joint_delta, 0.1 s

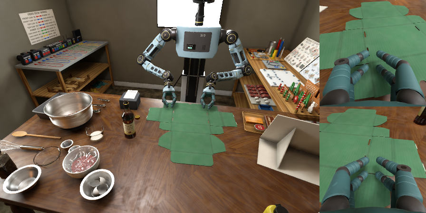R joints 11 47 -51 119 -11 -49 152, 495 -143 924, 82 19 -54, 22 -97 0, 14, tips 19 -15 131, 19 15 131, -19 13 130, -19 -19 133. L joints 4 36 -50 121 -22 -60 151, 465 107 924, 83 -11 -55, -12 -99 1, 14, tips 18 15 131, 19 -15 131, -19 -18 132, -19 15 132. Torso joints 792. Base. Camera 1476 -8 1581, -81 -17 -56, -20 98 -1

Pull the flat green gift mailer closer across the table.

R603496509479681438410499t500500500i500500500m500501501r500499500 L581503546496669436422499t500500501i500500500m500500499r500499499 B500500500
